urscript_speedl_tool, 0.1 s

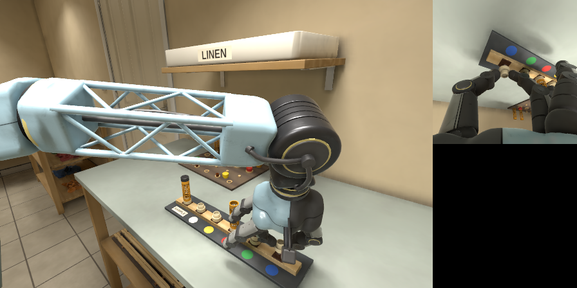R 117 349 364, 7 94 34, -96 -4 28, 15, tips 0 -21 176, 30 108 170, 0 17 179, -30 108 169. Camera 416, -2 33 94, 100 5 0

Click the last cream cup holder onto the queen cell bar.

speedl(in_tool([0.000, 0.000, 0.000, 0.00, 0.00, 0.00]), a=5)
rq_move(255)
set_thumb([0.000, 0.000, 0.000])
set_index([0.000, 0.000, 0.000])
set_middle([0.000, 0.000, 0.000])
set_ring([0.000, 0.000, 0.000])
